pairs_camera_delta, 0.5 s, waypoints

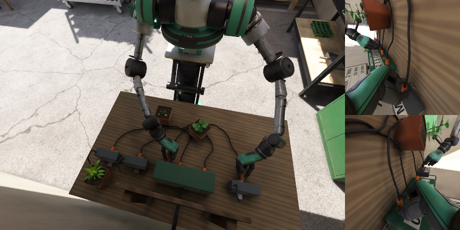R -19 221 789, -13 93 35, 99 11 9, 3, tips 17 34 124, 16 60 126, 6 45 62, -11 43 56, -22 42 51. L 329 284 742, -7 98 19, 93 13 -34, 3, tips 15 -34 124, 16 -59 126, 6 -45 62, -10 -43 56, -22 -42 51. Base. Camera 837, -3 -50 -86

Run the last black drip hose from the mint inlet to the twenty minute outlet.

R: position x=-2 y=+11 z=-6 rotation rx=-0.1 ry=+0.0 rz=+0.0 grip=-3 thumb thumb_x=+0 thumb_y=+9 thumb_z=-3 index index_x=+1 index_y=-9 index_z=-3 middle middle_x=+0 middle_y=+0 middle_z=+0 ring ring_x=+0 ring_y=+0 ring_z=+0 little little_x=+1 little_y=-1 little_z=+0 | L: position x=-2 y=+10 z=-6 rotation rx=+0.0 ry=+0.1 rz=-0.1 grip=-3 thumb thumb_x=+0 thumb_y=-11 thumb_z=-3 index index_x=+2 index_y=+11 index_z=-3 middle middle_x=+0 middle_y=+0 middle_z=+0 ring ring_x=+0 ring_y=+0 ring_z=+0 little little_x=+1 little_y=+0 little_z=+1 | base forward=+0 left=+0 turn_left=+0.0
